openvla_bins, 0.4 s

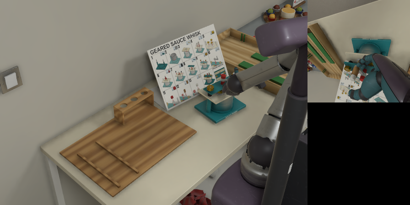R 355 -108 1814, 10 -61 79, 1 79 61, 66, tips 15 6 124, 24 87 125, 7 87 125, -10 41 65, -22 39 59. Base. Camera 1248, -1 -79 -62

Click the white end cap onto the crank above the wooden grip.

136 115 133 128 128 128 176 128 128 128 128 128 128 128 128 128 128 128 129 128 128 128 128 128 128
